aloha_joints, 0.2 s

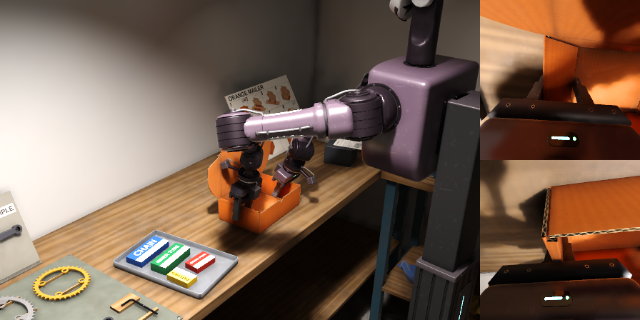R joints 72 19 -106 85 -50 -36 139, 532 -26 869, 43 6 -90, -14 99 0, 9. L joints 78 41 -105 95 -63 -20 150, 493 192 890, 17 3 -99, 15 -99 0, 53. Torso joints 833. Base. Camera -602 1311 1770, 64 -65 -41, -71 -70 1
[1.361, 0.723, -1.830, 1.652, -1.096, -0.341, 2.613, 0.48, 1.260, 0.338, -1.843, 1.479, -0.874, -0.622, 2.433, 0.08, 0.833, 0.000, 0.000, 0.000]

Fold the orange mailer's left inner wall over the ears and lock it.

[1.361, 0.722, -1.829, 1.648, -1.097, -0.338, 2.611, 0.46, 1.241, 0.333, -1.871, 1.473, -0.819, -0.655, 2.419, 0.00, 0.832, 0.000, 0.000, 0.000]
